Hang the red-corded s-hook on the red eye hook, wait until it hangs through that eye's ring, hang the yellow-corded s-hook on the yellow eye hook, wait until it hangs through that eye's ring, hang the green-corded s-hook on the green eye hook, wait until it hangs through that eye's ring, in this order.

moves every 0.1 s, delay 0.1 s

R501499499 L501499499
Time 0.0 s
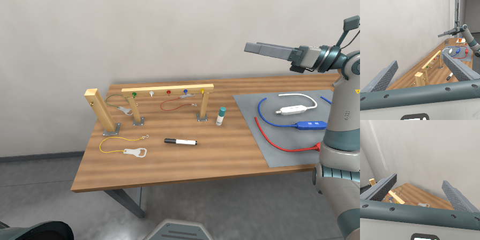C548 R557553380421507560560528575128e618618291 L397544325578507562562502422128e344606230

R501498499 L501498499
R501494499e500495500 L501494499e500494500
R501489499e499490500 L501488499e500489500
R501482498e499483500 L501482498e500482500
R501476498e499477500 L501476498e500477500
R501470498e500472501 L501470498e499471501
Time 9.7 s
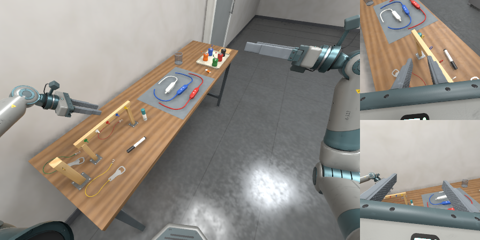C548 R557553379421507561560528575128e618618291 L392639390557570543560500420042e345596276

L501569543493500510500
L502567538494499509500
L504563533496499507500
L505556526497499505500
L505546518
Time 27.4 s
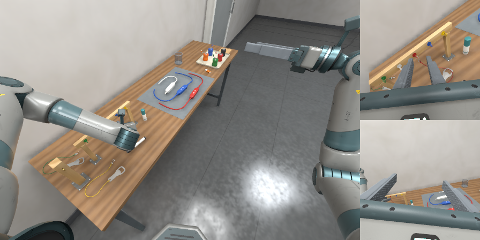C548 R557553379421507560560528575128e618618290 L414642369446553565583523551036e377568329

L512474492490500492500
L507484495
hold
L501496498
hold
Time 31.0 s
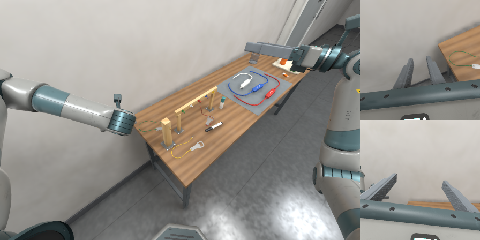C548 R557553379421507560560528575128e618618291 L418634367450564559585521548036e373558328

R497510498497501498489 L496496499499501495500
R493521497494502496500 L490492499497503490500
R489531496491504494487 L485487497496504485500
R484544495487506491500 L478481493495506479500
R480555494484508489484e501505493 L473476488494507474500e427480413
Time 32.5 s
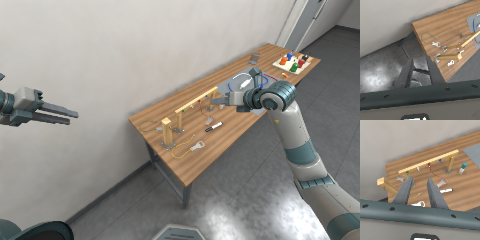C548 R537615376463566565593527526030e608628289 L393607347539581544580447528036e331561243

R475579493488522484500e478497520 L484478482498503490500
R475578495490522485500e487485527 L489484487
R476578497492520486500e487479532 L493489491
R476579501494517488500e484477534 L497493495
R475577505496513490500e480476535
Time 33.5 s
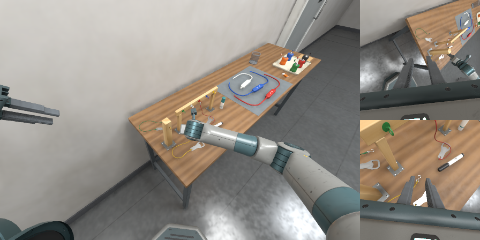C548 R517673379510581557598499483030e591619309 L386599341549577541574438527036e332565232

R493519506e491489511
R496510503e494494507
hold
R500501499
hold
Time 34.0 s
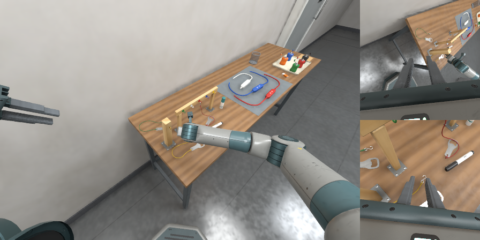C548 R515680382510582557599500483030e587615314 L387599340549577541574438527036e332565232

hold
hold
hold
R501498498 L502498499
hold
hold
L502499498
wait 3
R503501501500502500500
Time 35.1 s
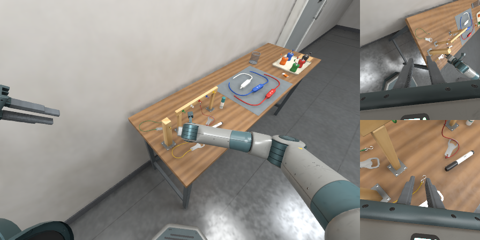C548 R515680381510582557599500483030e588614314 L387599340549577541574438527036e332565232

R504504503500503500496
R507510507500506500500e493498504
R509514509500507500497e491493508
R510517510500507500500e491488511
R509516509500506500500e491487511
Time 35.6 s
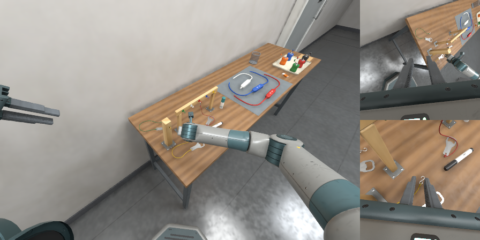C548 R517683384513582556597500477023e586614315 L387599340549577541574438527036e332565232

R506515505500504500500e492492508
R504513502e493498504
R502510500e495501501
R501507499500501500497
R501504499500500500497
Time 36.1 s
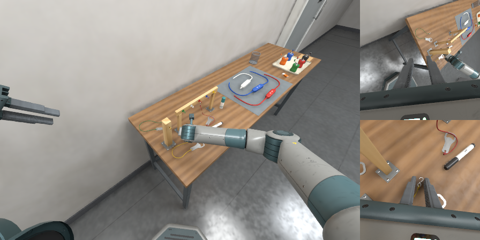C548 R518689386516582555596500473022e584611317 L387599340549577541574438527036e332565232

hold
R502502499500500500500
R502502499500500500497
hold
R502502499500500500495
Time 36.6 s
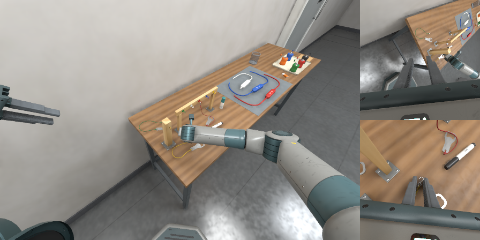C548 R518689386516582555596500472018e583612317 L387599341549577541574438527036e332565233

hold
R502502499500500500496
hold
R502502499500500500495
hold
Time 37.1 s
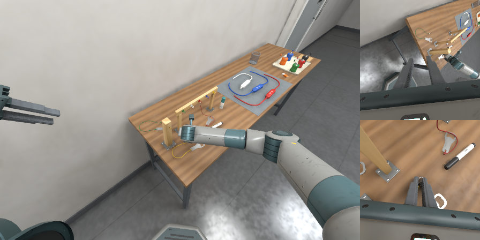C548 R518689386516582556596500473010e584612317 L387599341549577541574438527036e332565233

R501502499500500500495
R501500499
R501497499
R502492499
R502485499
R501479499
R500477499
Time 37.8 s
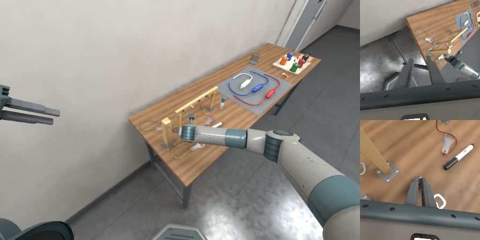C548 R519688386516582556596500472009e584611317 L387599340549577541574438527036e332565232

R501482499
hold
R501495499
hold
hold
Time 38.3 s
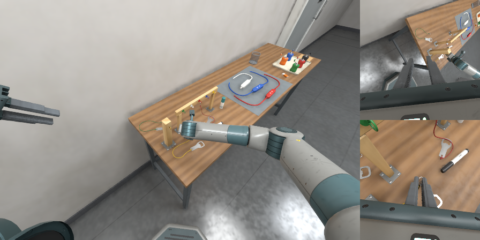C548 R519682386516582556596500473009e585609318 L387599340549577541574438527036e332565232

R501496499
R502493498
R503486497
R504480496500500501500
R505472495500499501500
R507465494500498501500
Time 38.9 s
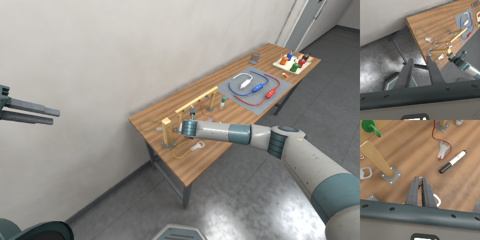C548 R519679385516582556596500473009e587607319 L387599340549577541574438527036e332565232

R508456493501497501500e518477506
R508448492501497501500e521473506
R510440490502496502500e524469506 Le500502502
R511433489502496502500
R513427488502495502500
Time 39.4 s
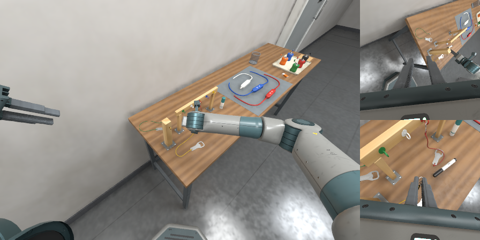C548 R521662383512581557597502476009e595599320 L387599340549577541574438527036e332565232

R513422487502494502500
R513419487502494502500e527457503
R514417487503493502500e526454502
R513416488503493502500e525452501
R512417489503493502500e522452500
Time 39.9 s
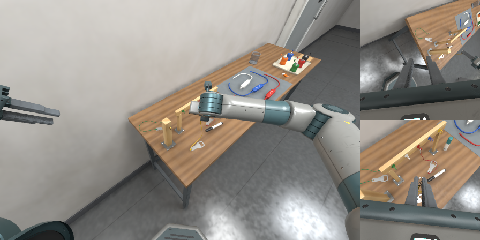C548 R526632378505579561599506484009e606584321 L387599340549577541574438527036e332565232

R511417491504493502500e521454498
R512418492504494502500e518455497
R513422495504494502500e521457494
R517428499504493502500e524460489
R522436505504493502500
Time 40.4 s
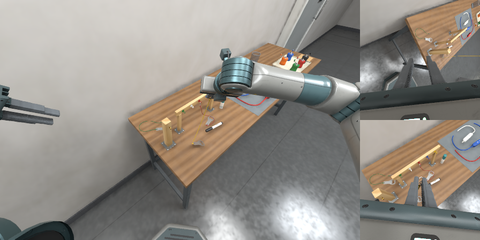C548 R530600375497576565599509494009e615566320 L387599340549577541574438527036e332566232

R527443511504493502500
R534452517504494502500
R539459522505494502500
R546467527505494503500
R551475531506493503500
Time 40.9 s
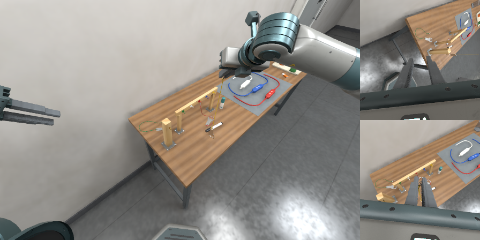C548 R541579380489573568599512503009e626556313 L387600340549577541574438527036e332566232

R558483536506493502500
R563491539506494502500
R565498540506494502500
R564504539506494502500e526512468
R559512537506494502500
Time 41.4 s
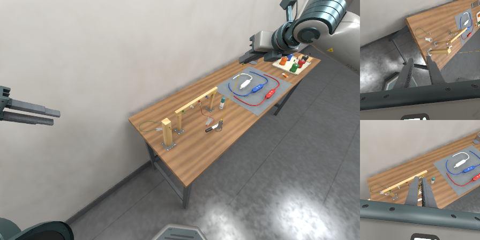C548 R562573394481568571598514513009e639558300 L386600340549577541574438527036e332566232

R553518534506495501500
R543526532506495501500
R534532530507495501500
R523540529507495502500
R513546528507495502500
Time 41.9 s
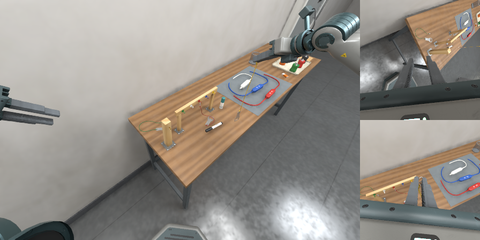C548 R581580409474562574596515522009e645564291 L386599341549577541574438527036e331566232

R502553526506495502500
R492559523506495501500e489533506
R483564520507495501500e486535508
R476567518507495501500
R472569517506496501500
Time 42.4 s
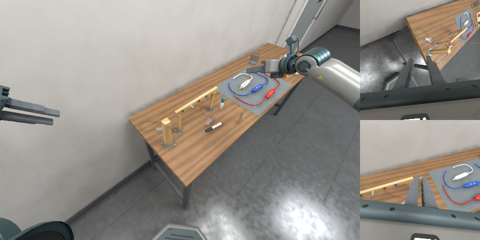C548 R582601419467555577594515530009e642575292 L386599340549577541574438527036e331566232

R468568516506496501500
R467567516505496501500
R468564514505497501500
R470559512504497501500e471534513
R473554509e472530512
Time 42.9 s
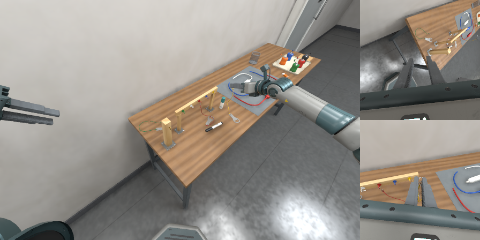C548 R570628426461549578592514537009e633591296 L386599340549577541574438527036e332566232

R476546507503499500500e475524511
R480539506502499500500e476521510
R483532505e479517509
R487525505
R490517504
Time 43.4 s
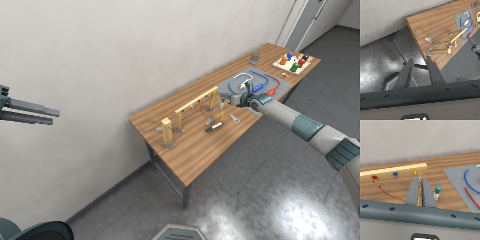C548 R561646430459546579591513540009e624601300 L386599340549577541574438527036e332566232

R494511503
hold
R499502500
hold
hold
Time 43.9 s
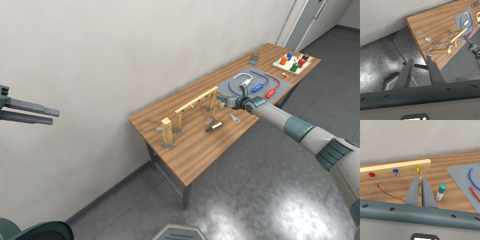C548 R558651432459546579591513540009e620603302 L386599340549577541574438527036e332566232

hold
hold
hold
hold
hold
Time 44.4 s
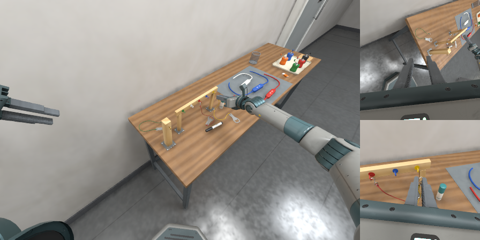C548 R558651432459546579591513540009e620603302 L386599340549577541574438527036e332566232

hold
hold
hold
hold
R500497502501500500500
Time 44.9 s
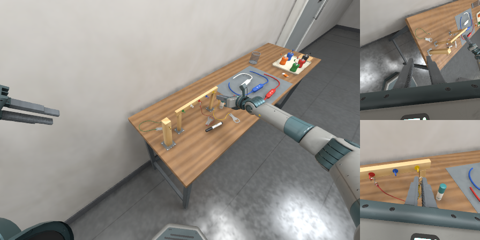C548 R558651432459546579591513540009e620603302 L386599340549577541574438527036e332566232

R499494505
R498491508501499500500
R497489510
R496490509
R496492507
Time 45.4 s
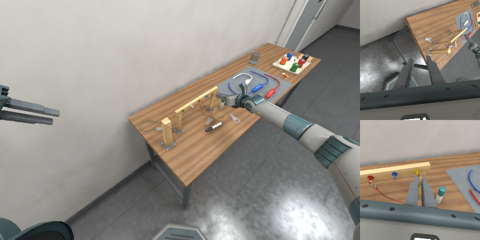C548 R557649434459545579591512540009e619602304 L386599340549577541574438527036e332566232

R495495503
R495497500
R496498498
R496500496
R497500495
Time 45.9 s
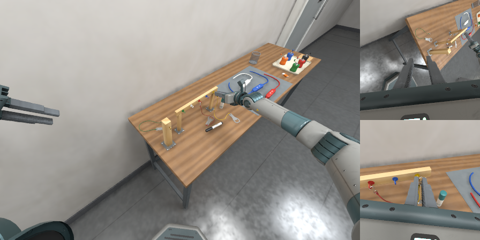C548 R555648436459545579591512540009e617601306 L387599340549577541574438527036e332566232

R497501494501500500500
R498502494503498501500
R499502494504497502500
R500501495505496502500
R502501496505496502500
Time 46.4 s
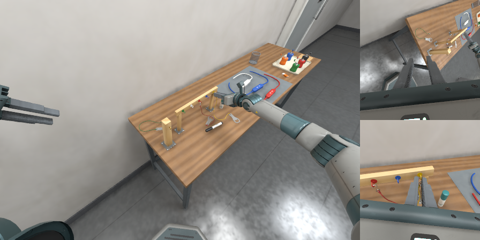C548 R554648435457543579590512542009e617602305 L387599340549577541574438527036e332566232

R502500497
R502499498503499501500
hold
hold
hold
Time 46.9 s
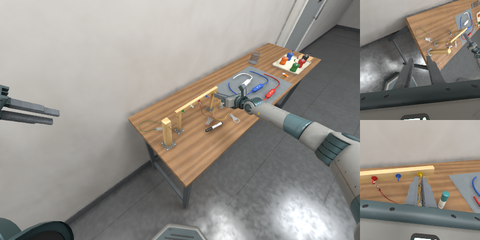C548 R554649434454539580588511546009e619600305 L386599340549577541574438527036e332566232

hold
hold
hold
R500499497
hold
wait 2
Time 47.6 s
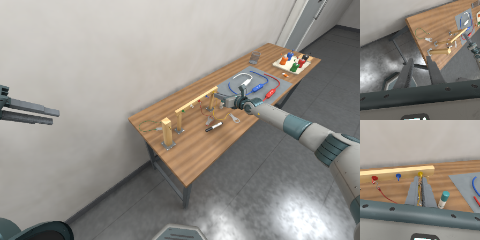C548 R554649434454539580588511545009e619601305 L386599340549577541574438527036e332566232

hold
R500498498500500500514
R500498498500500500511
hold
R500499498
R500499498500500500512
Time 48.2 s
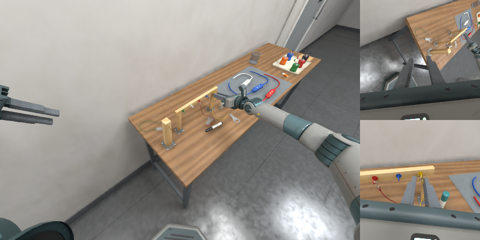C548 R554649434454539580588511545020e619601305 L386599340549577541574438527036e332566232

hold
hold
hold
R502497496
R505495493499500500500
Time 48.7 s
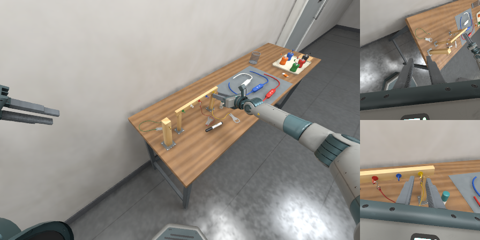C548 R554649434454539580588511545032e619601305 L386599340549577541574438527036e332566232

R510489488497500498500
R516480483492500496500e519482494
R519470481488500493504e522469498
R520463482483500490500
R518463485482500489500
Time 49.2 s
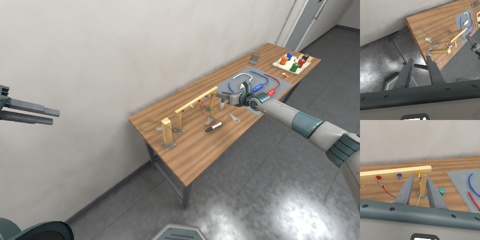C548 R559643429456547576589511544036e624597302 L386599340549577541574438527036e332566232

R514469488484500491500
R509479491489500494500
hold
R503495497497499498500
R502497498
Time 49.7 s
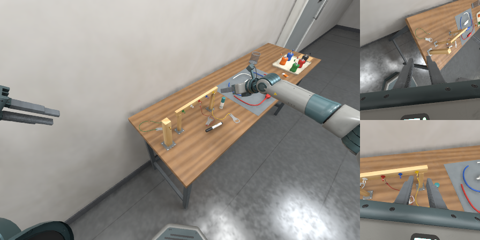C548 R563634426462563567590509542036e628584305 L386599340549577541574438527036e332566232

hold
hold
hold
R503498495 L504501502501502500500
R506497490 L508505505502504501500
R512494481499499499500 L515511512504507503500
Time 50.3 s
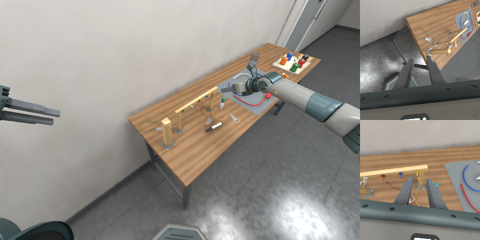C548 R563633425462564566590509543036e628583305 L387600341550577541574438526036e332566232

R517491472 L522517518505510505500
R523487460499497498500 L532526526507515508500
R529484451499497498500 L539533534509519510503
R535482441498496497500 L546539540511523511500
R538480435498495497500e543476449 L550543544513525511500
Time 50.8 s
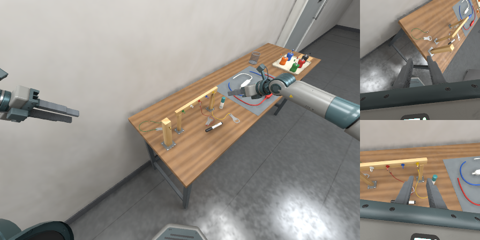C548 R571629413462566565589507545036e637581296 L397609350550578538582444507039e331561243

R540478431498495497500e542475444 L552545546514526511500
R541477429498494497500e539473441 L553547547514526511500
R541478428497494497500 L553547547514527512500
R541477428497494497500 L554547548514527511503e533489591
R540478429497494497500 L554547548514527511500e539494589
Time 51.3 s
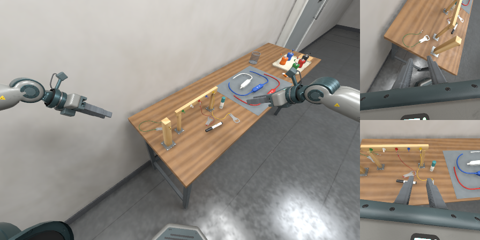C548 R586621386461569561586504550036e653571274 L417627369551579533585459468039e335552274

R540478429498494497500 L554547548514527510500
R540478429498494497500 L553547548514527510500
R540477428498494497500 L553547549514528510500
R540476428497494497500 L553547549515527509500
R540477428497495497500 L553547548514527509500
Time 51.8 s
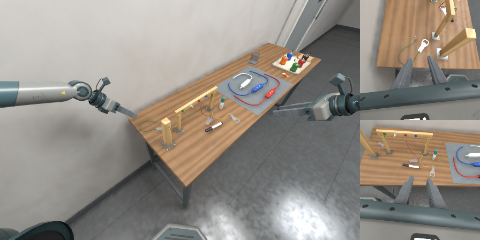C548 R602612359460572556583502556036e663561246 L437646388552581528570478432042e351553306

R540477429498495497500 L553548547513525508500
R539477430498495497500 L551549545512522507500
R538478433498495498500 L547550541510517505500
R535479437e490481438 L541550535508513504500
R530482446499497499500 L533546528506508502500
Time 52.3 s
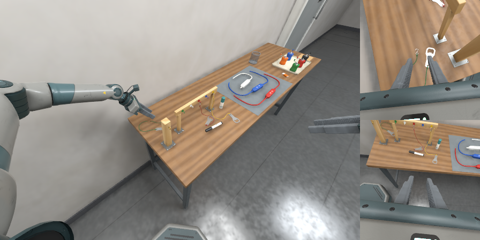C548 R617604332460576552579500561036e663550216 L457665406552582524546496411042e374569328

R524484455 L525541520504505501500
R517488467 L516532513
R511492476 L509523507
R506495486 L504513504
hold
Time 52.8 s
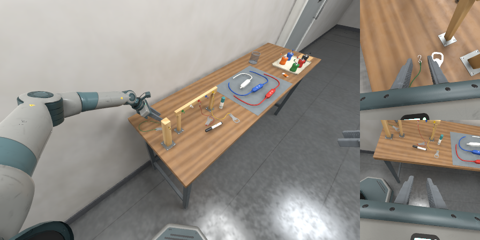C548 R626600317460576551578500563036e658545198 L466679413553582523540500409042e389583334

hold
L499500499
hold
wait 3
R498499499 L498499499
R497499500 L497499500
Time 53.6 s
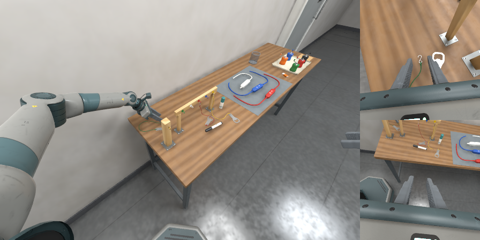C548 R626599316459576550578500563036e658545197 L466680413553582524541501409042e390584334

hold
hold
hold
hold
L501501499500500500496
L503505500500499500486
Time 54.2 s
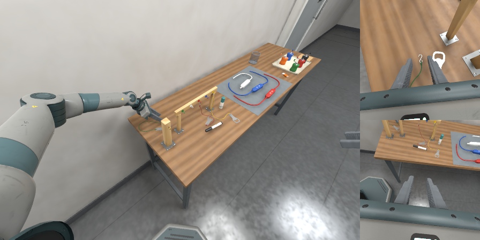C548 R626599316459576550578500563036e658545197 L466680413553582524541500409042e390584334

L507510502
L509514504500499500495
L510516504500499500500
L508517503
L505516501
